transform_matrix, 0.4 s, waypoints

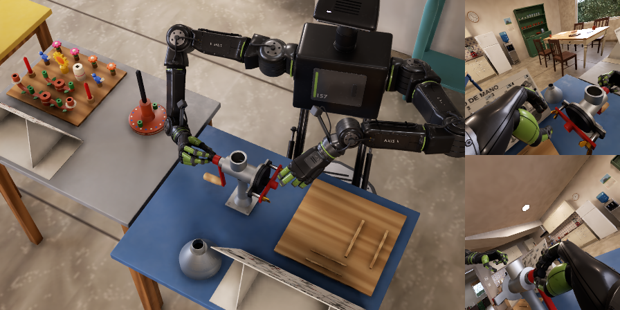R 363 -360 972, 29 96 2, 87 -27 42, 17, tips 14 30 125, 24 60 125, 6 64 125, -10 43 56, -22 42 51. L 457 -92 1074, -12 -38 -92, -82 55 -12, 34, tips 15 -22 124, 24 -71 125, 6 -71 125, -10 -40 66, -21 -39 60. Base. Camera 1445 28 2475, -58 -17 -80, -23 97 -3
right matrix: -0.405 0.868 0.287 0.363 0.099 -0.270 0.958 -0.360 0.909 0.416 0.023 0.972; gripper: 0.017; thumb: 0.014 0.030 0.125; index: 0.024 0.060 0.125; middle: 0.006 0.064 0.125; ring: -0.010 0.043 0.056; little: -0.022 0.042 0.051
left matrix: -0.552 -0.825 -0.120 0.457 -0.741 0.552 -0.383 -0.092 0.382 -0.123 -0.916 1.074; gripper: 0.034; thumb: 0.015 -0.022 0.124; index: 0.024 -0.071 0.125; middle: 0.006 -0.071 0.125; ring: -0.010 -0.040 0.066; little: -0.021 -0.039 0.060
base: 0.000 0.000 0.000

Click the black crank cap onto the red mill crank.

right matrix: -0.404 0.869 0.287 0.363 0.101 -0.270 0.958 -0.361 0.909 0.416 0.022 0.971; gripper: 0.059; thumb: 0.015 0.007 0.124; index: 0.024 0.086 0.125; middle: 0.006 0.088 0.125; ring: -0.010 0.042 0.059; little: -0.021 0.040 0.056
left matrix: -0.553 -0.825 -0.119 0.457 -0.741 0.552 -0.383 -0.092 0.382 -0.123 -0.916 1.074; gripper: 0.033; thumb: 0.015 -0.023 0.124; index: 0.024 -0.070 0.125; little: -0.021 -0.040 0.059
base: 0.000 0.000 0.001
